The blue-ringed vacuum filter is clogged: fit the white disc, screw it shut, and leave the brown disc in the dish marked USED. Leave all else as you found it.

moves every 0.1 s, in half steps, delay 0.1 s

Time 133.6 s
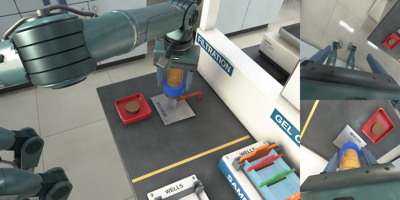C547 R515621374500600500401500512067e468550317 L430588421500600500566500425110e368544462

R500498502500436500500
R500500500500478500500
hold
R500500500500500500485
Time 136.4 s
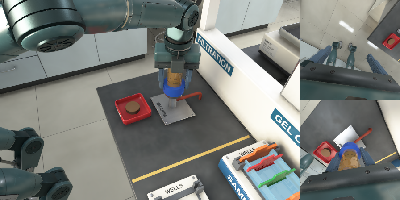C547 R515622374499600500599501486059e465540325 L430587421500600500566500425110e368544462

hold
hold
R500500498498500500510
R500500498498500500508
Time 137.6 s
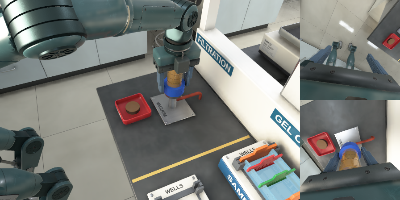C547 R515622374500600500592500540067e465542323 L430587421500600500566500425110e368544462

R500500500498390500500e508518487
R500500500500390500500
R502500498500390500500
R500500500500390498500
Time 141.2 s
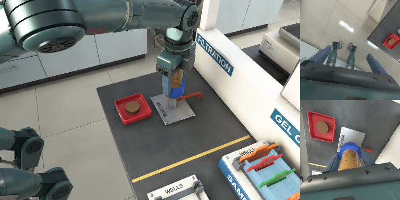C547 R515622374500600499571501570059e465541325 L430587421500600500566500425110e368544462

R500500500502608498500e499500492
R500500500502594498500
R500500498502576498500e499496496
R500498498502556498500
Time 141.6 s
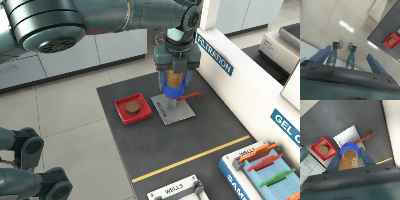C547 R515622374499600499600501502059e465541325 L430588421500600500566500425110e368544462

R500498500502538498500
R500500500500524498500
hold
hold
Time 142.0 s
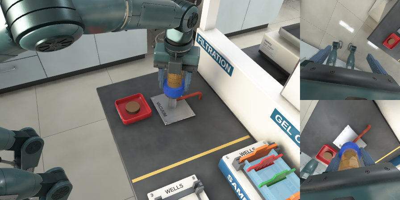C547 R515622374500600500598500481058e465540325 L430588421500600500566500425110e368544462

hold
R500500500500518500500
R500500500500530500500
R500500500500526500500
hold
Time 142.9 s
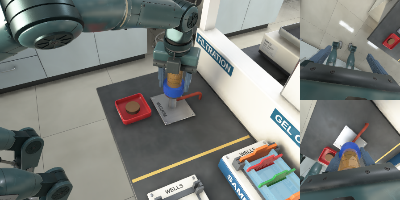C547 R515622374500600500595500470063e464540326 L430588421500600500566500425110e368544462

hold
R500496500500500500540
R500482500500500500500
R500466500
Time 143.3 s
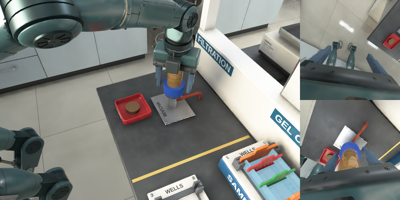C547 R515622374500600500594500467079e464539326 L430588421500600500566500425110e368544462

R500440500
R500420500
R498408500e488478486
R492410497500498500500e491484479
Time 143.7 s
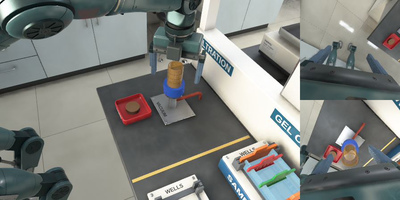C547 R515610374500600500594500467110e462534325 L430588421500600500566500425110e368544462

R470426486500494500500e483472463
R443446476498488500500e473464446
R426468468498484500500
R424484468500484500500
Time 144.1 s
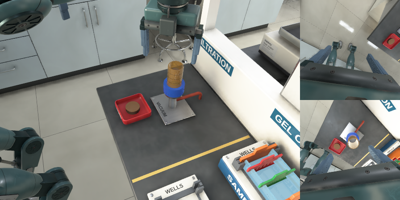C547 R509593371500600500596500472110e458529316 L430588421500600500566500425110e368544462

R439494474500486502500
R458498482500490502500
R479500491
hold
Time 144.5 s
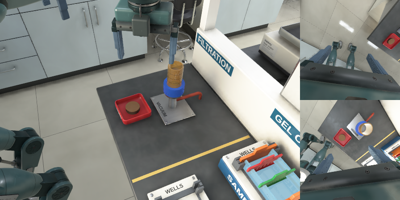C547 R495591365500600500598500482110e452525304 L430587421500600500566500425110e368544462

hold
hold
hold
hold
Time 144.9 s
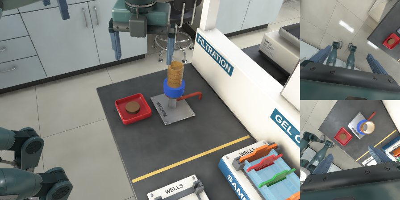C547 R495591365500600500598500482110e452525304 L430588421500600500566500425110e368544462

hold
hold
hold
hold
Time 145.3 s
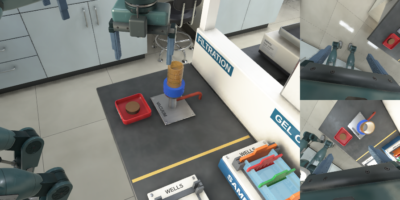C547 R495591365500600500598500482110e452525304 L430588421500600500566500425110e368544462

hold
hold
hold
hold
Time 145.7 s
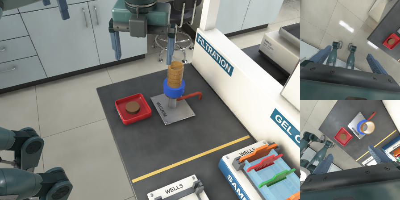C547 R495591365500600500598500482110e452525304 L430588421500600500566500425110e368544462

done
